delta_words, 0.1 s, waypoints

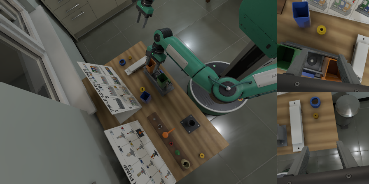R -111 732 721, -41 87 -29, -57 1 82, 55. L -53 761 410, -36 88 -30, -64 0 77, 59. Camera 958, -16 94 31, 99 17 0

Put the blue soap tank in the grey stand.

R down 1 tipaway 0 L left 22 down 8 near 73 tipnear 1 ccw 8 tipleft 1
